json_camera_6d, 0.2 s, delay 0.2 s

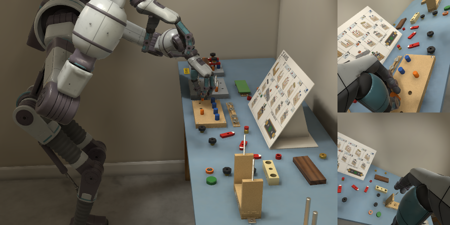R -8 -209 1496, 4 90 43, 97 6 -22, 119, tips 21 -14 152, 30 130 154, 6 130 155. L 152 -89 2097, 3 90 42, -79 -23 56, 7, tips 21 -44 153, 33 -70 155, 9 -73 154. Base. Camera 1696, -3 -91 -42
{"right": {"position": [-0.008, -0.209, 1.496], "rotation": [0.220, -0.427, 0.877, 0.974, 0.056, -0.217], "gripper": 0.119, "thumb": [0.021, -0.014, 0.152], "index": [0.030, 0.130, 0.154], "middle": [0.006, 0.130, 0.155]}, "left": {"position": [0.152, -0.089, 2.097], "rotation": [-0.609, 0.355, -0.709, -0.793, -0.234, 0.563], "gripper": 0.007, "thumb": [0.021, -0.044, 0.153], "index": [0.033, -0.070, 0.155], "middle": [0.009, -0.073, 0.154]}, "base": [0.000, 0.000, 0.000]}

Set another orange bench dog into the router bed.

{"right": {"position": [-0.008, -0.210, 1.496], "rotation": [0.220, -0.426, 0.878, 0.974, 0.056, -0.217], "gripper": 0.119, "thumb": [0.021, -0.014, 0.152], "index": [0.030, 0.130, 0.154], "middle": [0.006, 0.130, 0.155]}, "left": {"position": [0.175, -0.145, 2.171], "rotation": [-0.361, 0.407, -0.839, -0.932, -0.125, 0.340], "gripper": 0.000, "thumb": [0.022, -0.049, 0.151], "index": [0.033, -0.067, 0.153], "middle": [0.008, -0.070, 0.153]}, "base": [0.000, 0.000, 0.000]}
